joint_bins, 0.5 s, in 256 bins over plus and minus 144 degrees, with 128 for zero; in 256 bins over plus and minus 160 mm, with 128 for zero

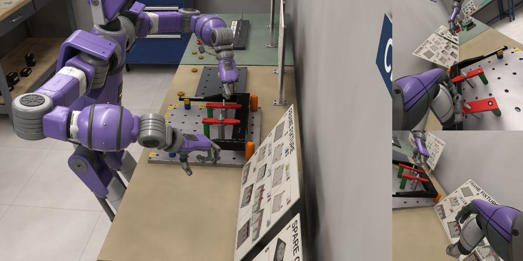R joints 83 102 -76 114 118 -38 -39, 392 -380 164, 14 10 -98, 80 57 17, 62, tips 15 8 124, 23 85 125, 6 85 126, -10 41 66. L joints 86 53 -73 116 86 -58 -13, 424 85 126, 1 0 -100, -32 95 0, 8, tips 18 -30 107, 18 -62 108, 6 -45 63, -10 -43 56. Torso joints 495. Base. Camera 556 -1336 924, -15 82 -55, 99 14 -6

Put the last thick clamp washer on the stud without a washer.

128 128 128 128 128 128 128 163 128 128 128 128 128 128 128 128 128 128 128 128 128 129 126 128 130 129 124 0 128 128 128 128 128 128 128 128 128 128 128 128 127 128 128 128
